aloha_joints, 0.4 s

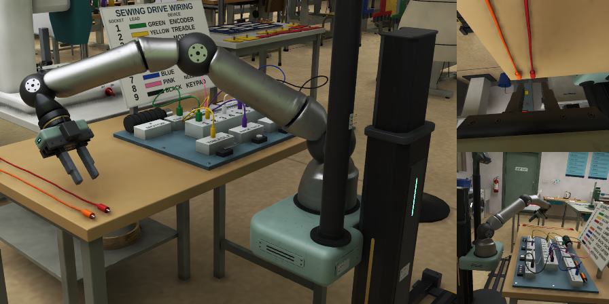R joints -39 52 18 57 20 101 52, 341 492 67, -70 -1 -72, 1 -100 1, 31. Torso joints 343. Base. Camera -645 1133 539, 63 -70 -34, -74 -67 1
[-0.680, 0.910, 0.309, 0.995, 0.356, 1.756, 0.907, 0.28, 0.343, 0.000, 0.000, 0.000]

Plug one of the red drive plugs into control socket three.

[-0.658, 0.939, 0.349, 1.092, 0.438, 1.734, 0.896, 0.28, 0.343, 0.000, 0.000, 0.000]
